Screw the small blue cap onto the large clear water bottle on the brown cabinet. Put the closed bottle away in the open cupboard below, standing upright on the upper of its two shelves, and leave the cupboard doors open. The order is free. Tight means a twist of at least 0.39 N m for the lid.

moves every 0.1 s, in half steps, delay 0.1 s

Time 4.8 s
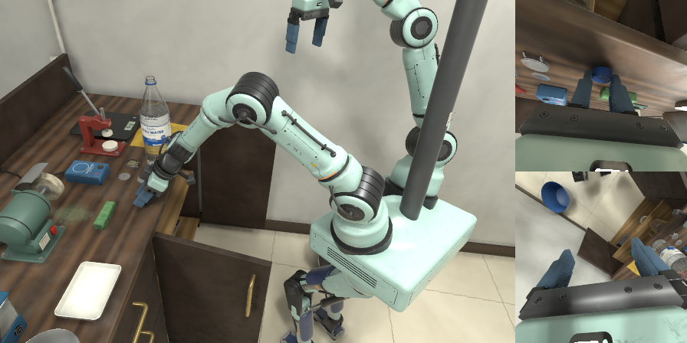C539 R541582489500600500425500434094e605560479 L430684437442581494510500400031e507583412

L506382514500508500500
L511370525500510500500
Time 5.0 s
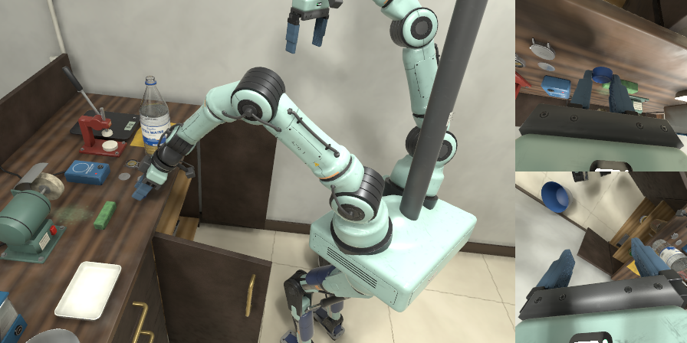C539 R541582489500600500425500434094e605560479 L430676437442581496508500400031e510580410

L516370538500510500500
L518370547500510500500
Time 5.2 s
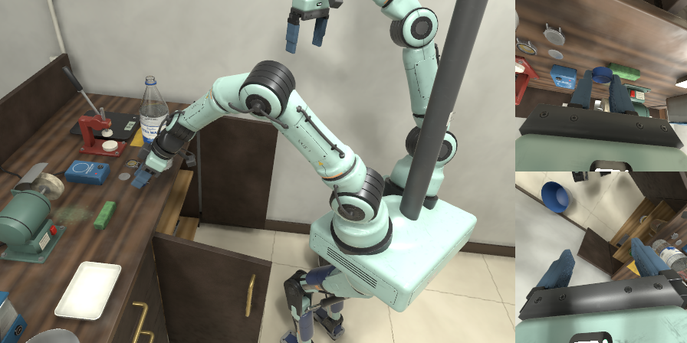C539 R541582489500600500425500434094e605560479 L431665439442581497505500400031e514575407

L521374552499510499500
L521374555499510499500
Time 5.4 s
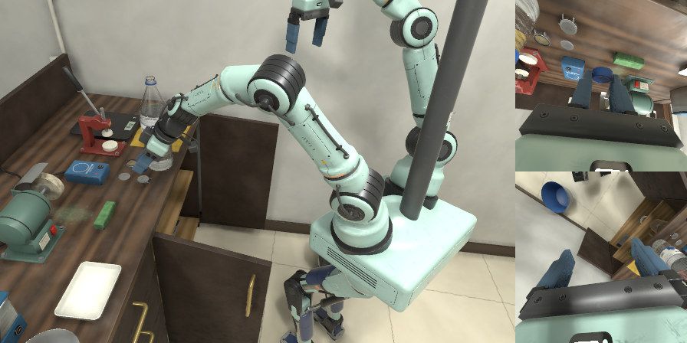C539 R541582489500600500425500434094e605560479 L432655443442581499502500400031e518571405

L523374557500510500500
L523374557500510500500
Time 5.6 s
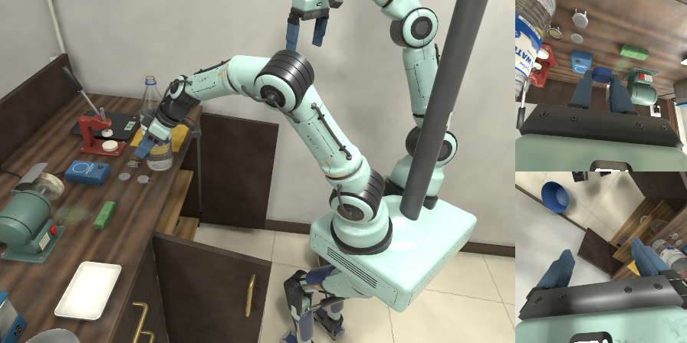C539 R541582489500600500425500434094e605560479 L434645447442582500499500400031e521568404

L524374555500508500500
L523374557500508500500
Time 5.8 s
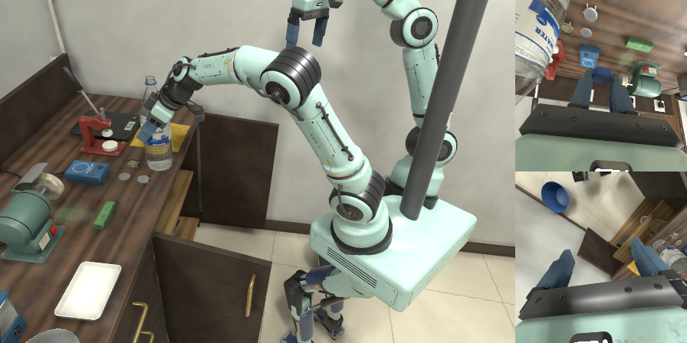C539 R541582489500600500425500434094e605560479 L436634452442581502497500400031e524566404

L521376558500510500500
L518378561500510500500
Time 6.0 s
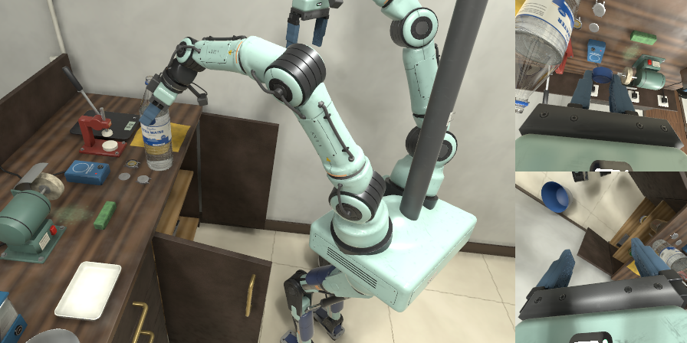C539 R541582489500600500425500434094e605560479 L438624457442582503494500400031e525565404

L511388571500510500500
L500406588500510500500
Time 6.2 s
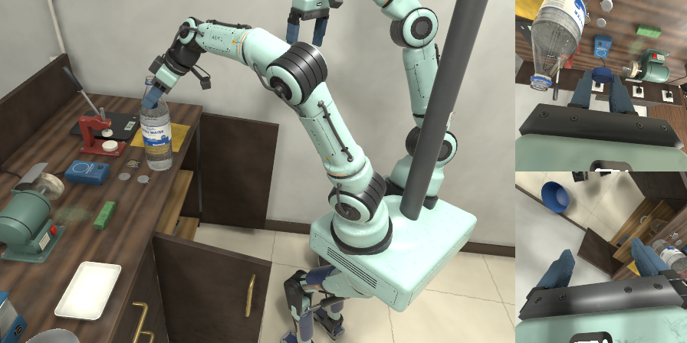C539 R541582489500600500425500434094e605560479 L439614461442582505491500400031e526564405

L486440602500512500500
L470478606500510500500
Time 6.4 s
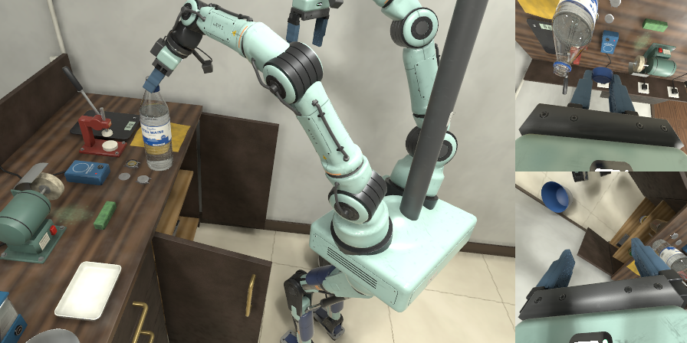C539 R541582489500600500425500434094e605560479 L439606468443582507489500401031e525566409

L465506595500508500500
L469516571500506503500
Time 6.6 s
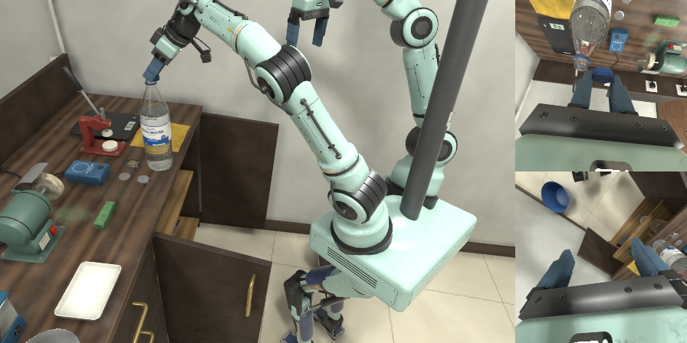C539 R541582489500600500425500434094e605560479 L437605477443582508486500401031e521570416

L479512544
L489506520
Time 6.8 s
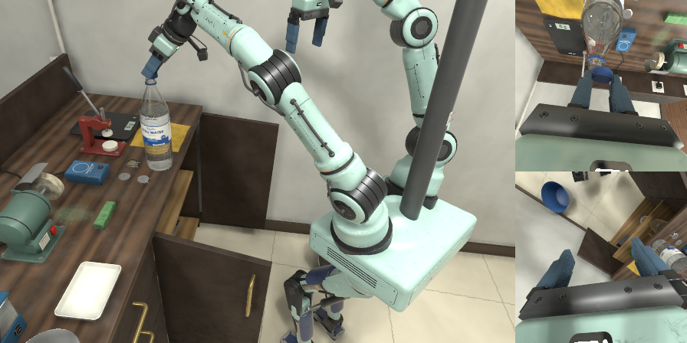C539 R541582489500600500425500434094e605560479 L435606483443582509484500401031e518575424

hold
hold
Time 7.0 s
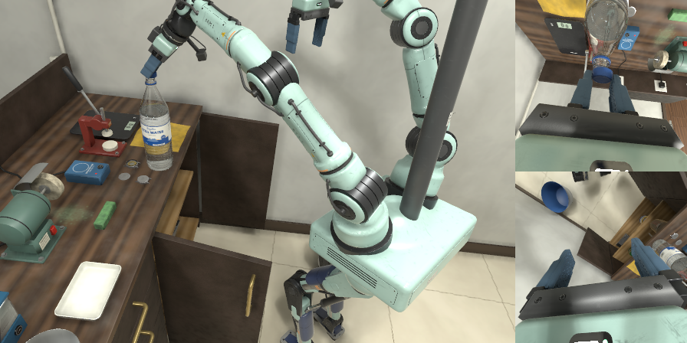C539 R541582489500600500425500434094e605560479 L434607485442581509483500401031e517577426

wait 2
L496504504
L493510507
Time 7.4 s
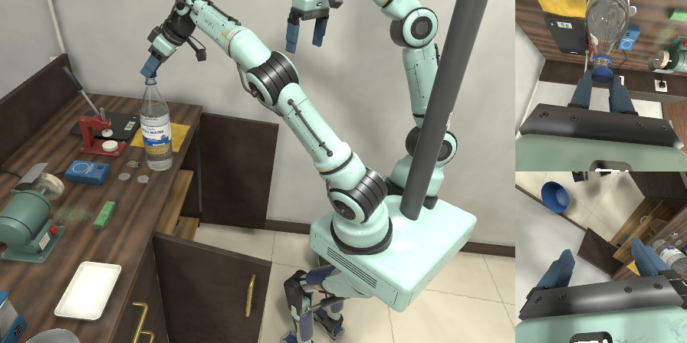C539 R541582489500600500425500434094e605560479 L434607485442581509483500401031e517577426

hold
L496510504
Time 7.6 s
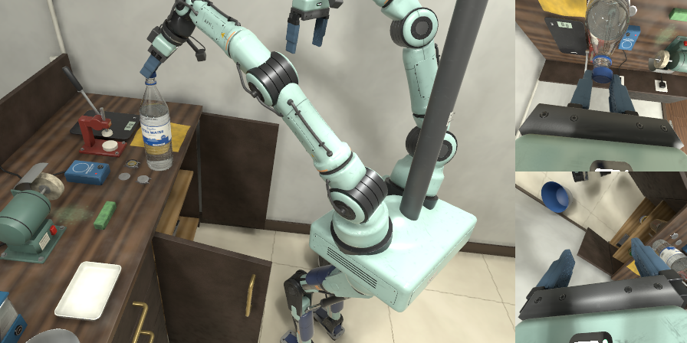C539 R541582489500600500425500434094e605560479 L433607485442581509483500401031e517578427

L499506501
L500510500
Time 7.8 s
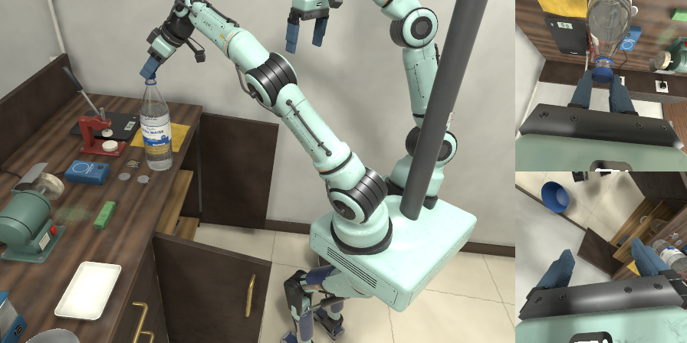C539 R541582489500600500425500434094e605560479 L433608486442581509483500401031e516579427

hold
hold
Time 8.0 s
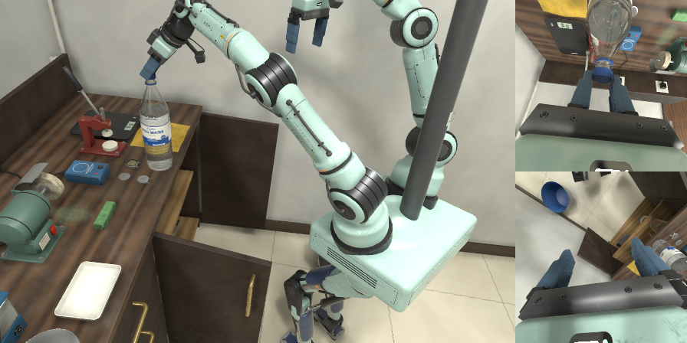C539 R541582489500600500425500434094e605560479 L433609486442581509483500401031e516579427

L500502500
hold
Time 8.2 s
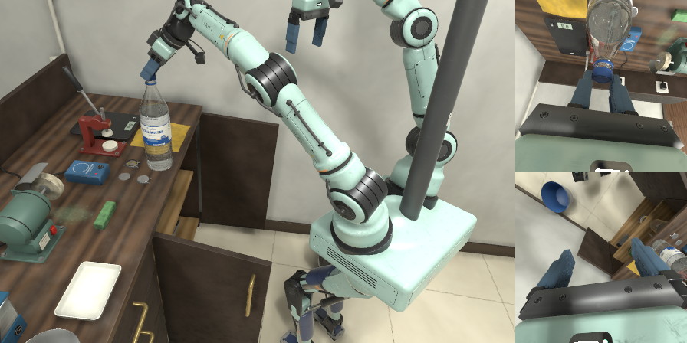C539 R541582489500600500425500434094e605560479 L433609486442581509483500401031e516578427

hold
L500504500
L500508500
hold
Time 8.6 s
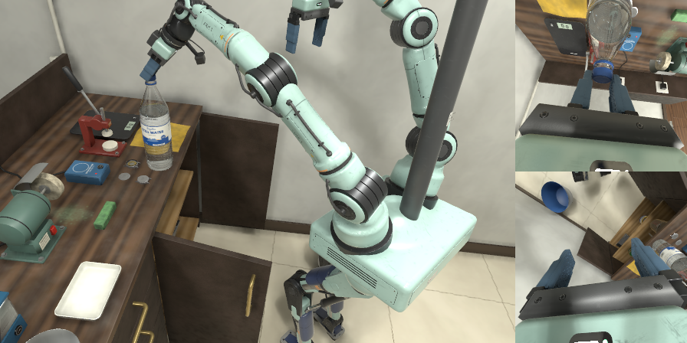C539 R541582489500600500425500434094e605560479 L433609486442581509483500401031e516578427

L500504500500500500520
hold
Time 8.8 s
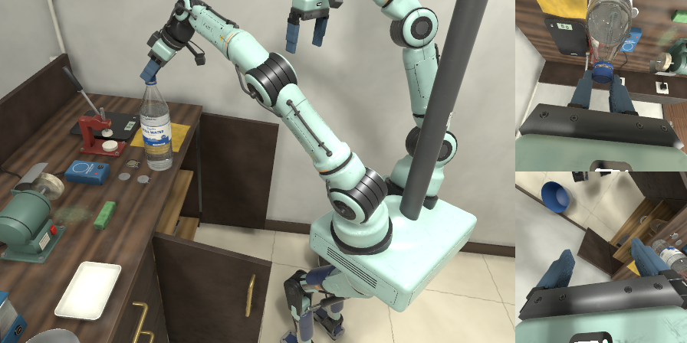C539 R541582489500600500425500434094e605560479 L433610486442581510483500401031e516578426

L500502500499500499500
hold
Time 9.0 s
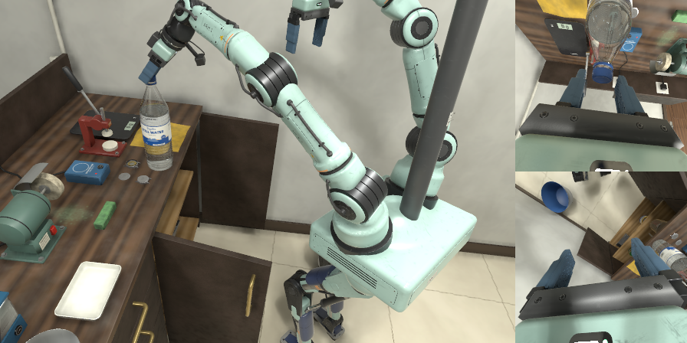C539 R541582489500600500425500434094e605560479 L433610486442581510483500401051e516578426

L503498500500500500540
L521492496500500508540e513474470
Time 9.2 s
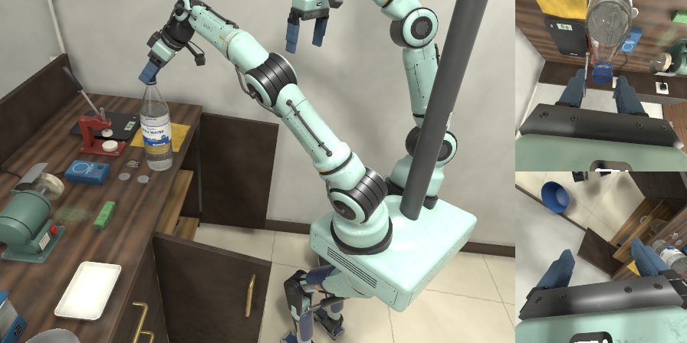C539 R541582489500600500425500434094e605560479 L433610486443581510483500401051e516578426

L544488493503498517514
L568490492504496530500
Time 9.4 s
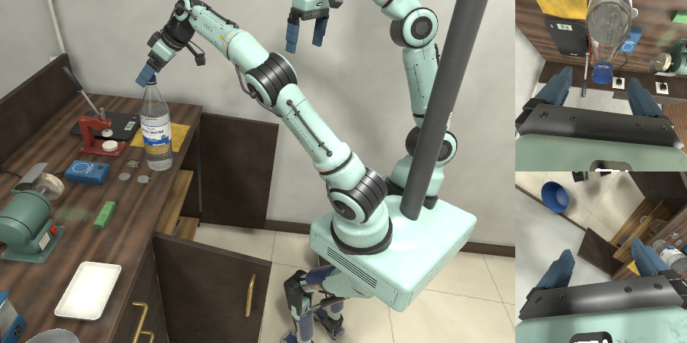C539 R541582489500600500425500434094e605560479 L433610486442581510483500401091e517578426

L582500492506494540500
L576530500506494545500
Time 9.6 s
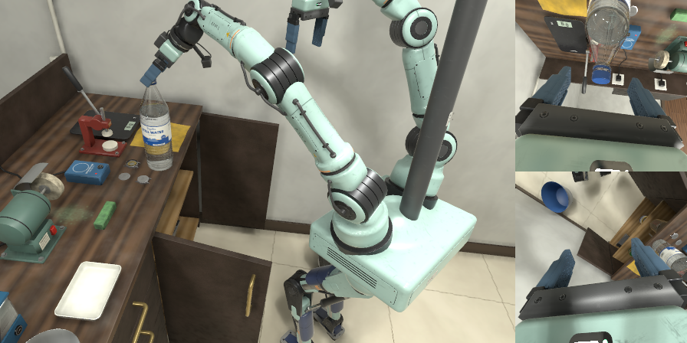C539 R541582489500600500425500434094e605560479 L438609485436577510484499401094e520572420

L562562509507496547500
L542592514507496547500
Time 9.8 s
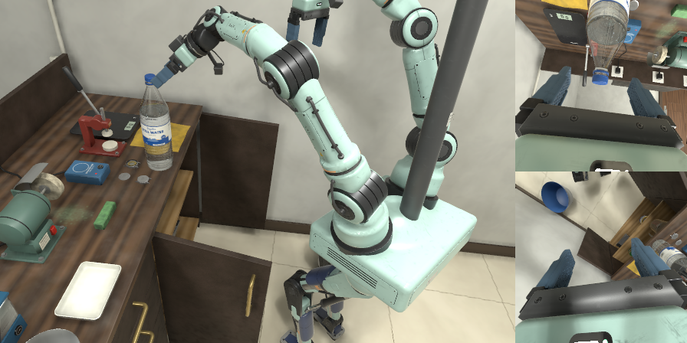C539 R541582489500600500425500434094e605560479 L444609484427568509486499401094e526566415

L528604514507498550500
L516606510507498550500
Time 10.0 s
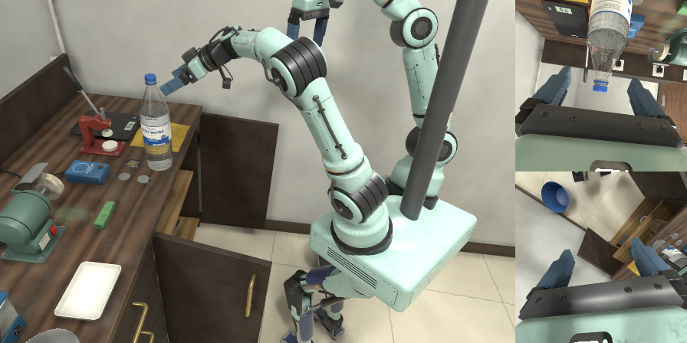C539 R541582489500600500425500434094e605560479 L448616485419557509488499401094e528565414

L508602503507500550500
L501596496508502551500
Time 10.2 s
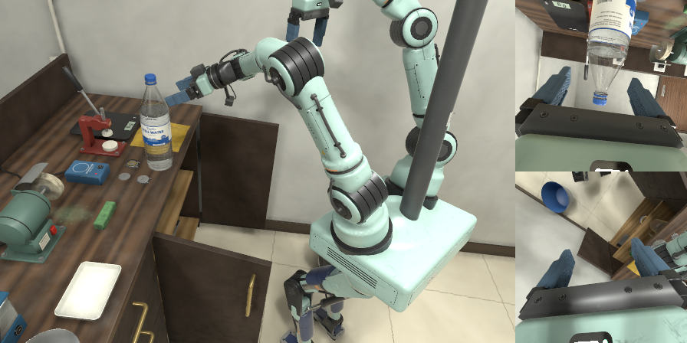C539 R541582489500600500425500434094e605560479 L450625486411545509489499401094e527566417

L499590490508504551500
L499584487508504548500
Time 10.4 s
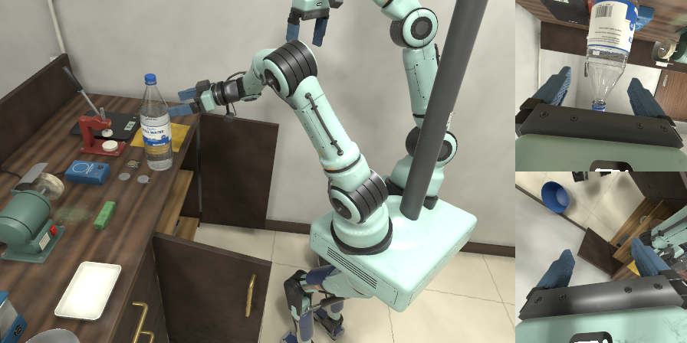C539 R541582489500600500425500434094e605560479 L451633486406532510489499401094e524570422

L500576489507504544500
L501562490507502535500
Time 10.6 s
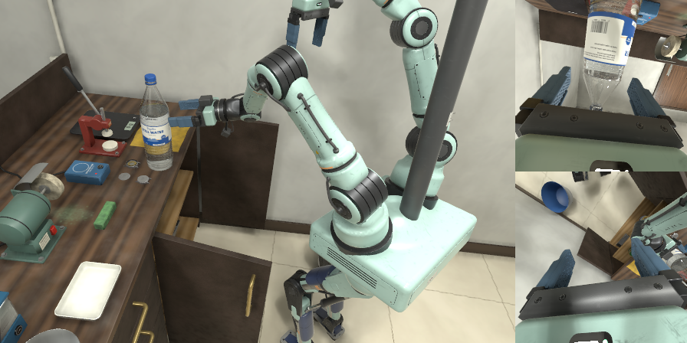C539 R541582489500600500425500434094e605560479 L450640485402519512488499401094e520575428

L500544492504502527500
L500524494
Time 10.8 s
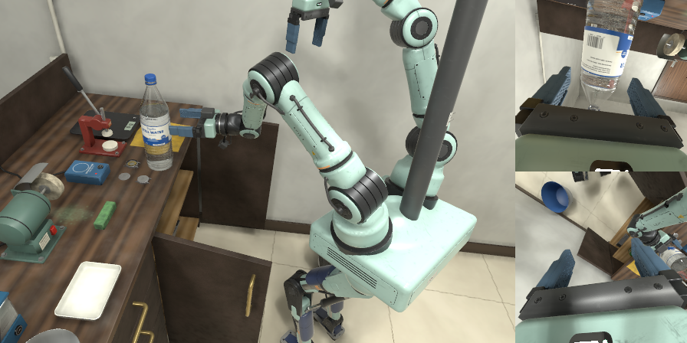C539 R541582489500600500425500434094e605560479 L450646484401507513487500401094e517581433

L500510497
hold
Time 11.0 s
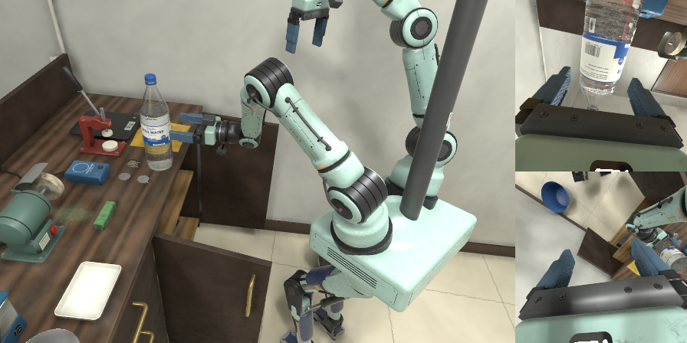C539 R541582489500600500425500434094e605560479 L450649483401501513487500401094e516585436

hold
R500500500500474500500 L479500504
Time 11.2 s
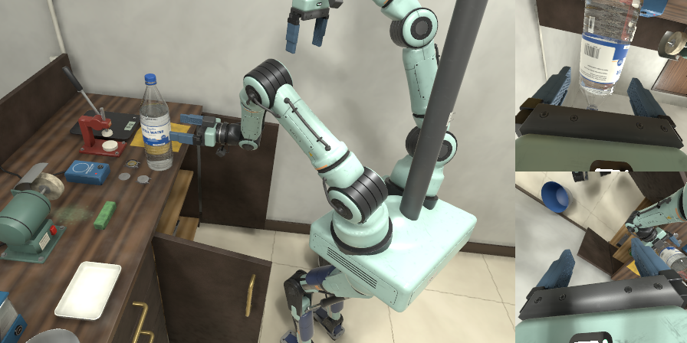C539 R541582489500600500425500434094e605560479 L450649483401501513487500401094e515585436

R500500500500446500500 L455500506
R500500500500422500500 L425500510
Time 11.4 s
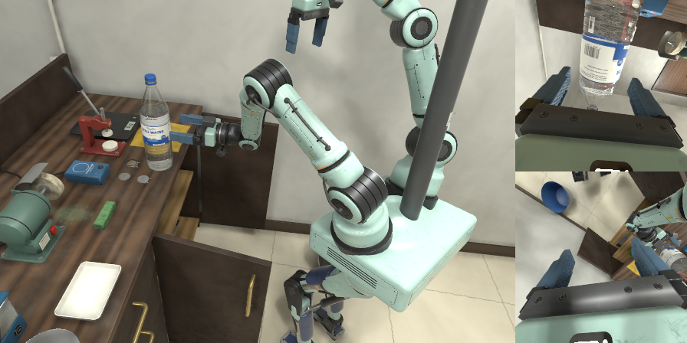C539 R541582489500600500426500433094e605560479 L450649483401501513487500401094e515585436

R500500500500414500500 L409502511
R500500500500414500500 L409500511
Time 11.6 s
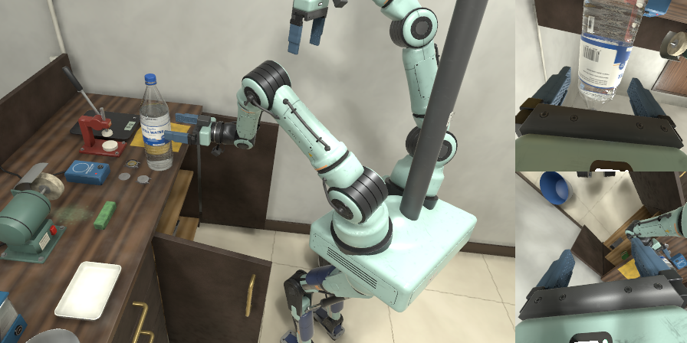C539 R541582489500600500441500419094e605560479 L445649484401501513487500401094e514587436

R500500500500414500500 L422500510
R500500500500414500500 L441500508
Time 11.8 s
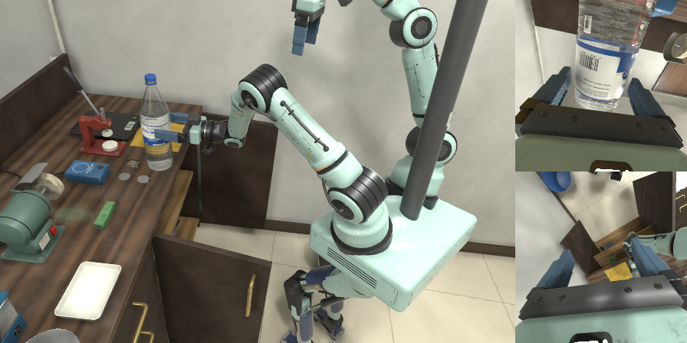C539 R541582489500600500463500407094e605561480 L437649485401501513487500401094e513589436

R500500500500412500500 L455500506
R500500500500412500500 L473500504
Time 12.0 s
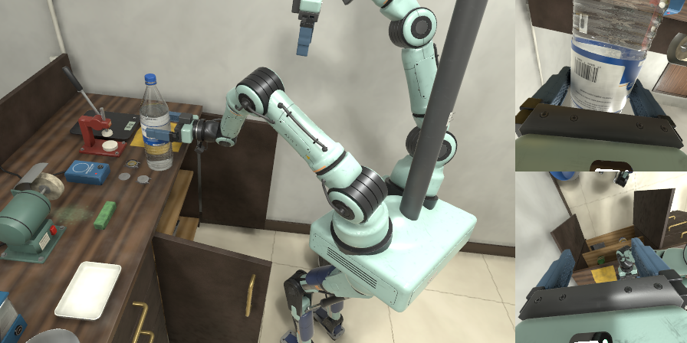C539 R541582489500600500486500401094e605561481 L431649486401501513487500401094e511591436

R500500500500418500500
R500500500500440500500
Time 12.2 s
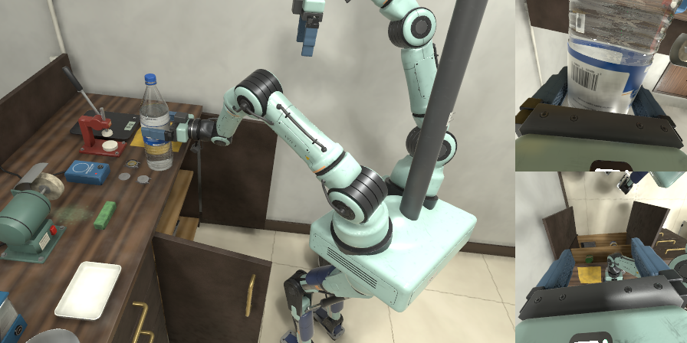C539 R541582489500600500511500401094e605561481 L428649486401501513487500401094e511592436

R500500500
hold
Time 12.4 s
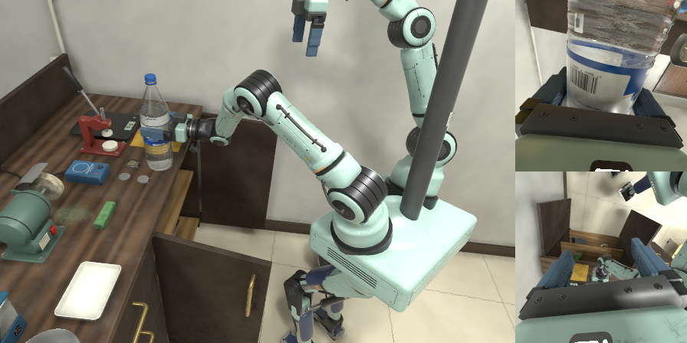C539 R541582489500600500531500405094e605561482 L428649486401501513487500401094e511592436

L500500500501500501494
hold
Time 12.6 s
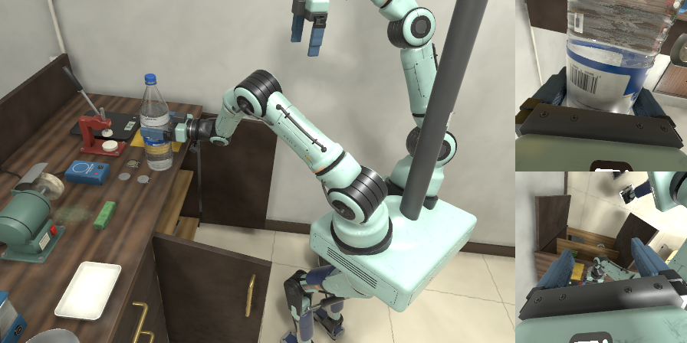C539 R541582489500600500536500407094e605561482 L428649486401501513487500401094e511592436

L499500501500500500494
L499500501500500500500
